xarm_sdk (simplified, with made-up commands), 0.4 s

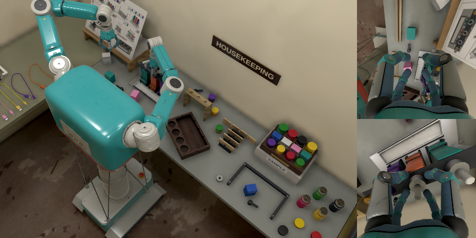R 484 87 148, 0 0 -100, 94 34 0, 45, tips 0 -29 123, 29 0 123, 0 29 123, -29 0 123. L 370 320 270, -1 -1 -100, 60 80 -1, 35, tips 0 24 123, 24 0 123, 0 -24 123, -24 0 123. Base. Camera -421 -791 1545, 44 34 -83, 65 -76 4
right.set_servo_cartesian([484.3, 87.2, 148.0, 180.0, 0.1, 109.7])
right.set_gripper_position(301)
right.move_thumb(0.0, -28.9, 123.2)
right.move_index(29.0, 0.0, 122.7)
right.move_middle(0.0, 29.1, 122.7)
right.move_ring(-28.9, 0.0, 122.9)
left.set_servo_cartesian([369.7, 320.4, 270.3, -179.2, 0.1, 143.0])
left.set_gripper_position(237)
left.move_thumb(0.0, 24.3, 123.2)
left.move_index(24.1, 0.0, 123.2)
left.move_middle(0.0, -24.3, 123.3)
left.move_ring(-23.9, 0.0, 122.8)
base.move(0.0, 0.0, 0.0)

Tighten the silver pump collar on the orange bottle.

right.set_servo_cartesian([484.3, 87.1, 148.2, 180.0, 0.0, 158.2])
right.set_gripper_position(300)
right.move_thumb(0.0, -28.7, 123.2)
right.move_index(29.1, 0.0, 122.7)
right.move_middle(0.0, 29.2, 122.6)
right.move_ring(-28.5, 0.0, 122.8)
left.set_servo_cartesian([369.7, 320.4, 270.2, -179.2, 0.1, 143.0])
left.set_gripper_position(235)
left.move_thumb(0.0, 24.4, 123.2)
left.move_index(24.2, 0.0, 123.2)
left.move_middle(0.0, -24.4, 123.2)
left.move_ring(-24.0, 0.0, 122.8)
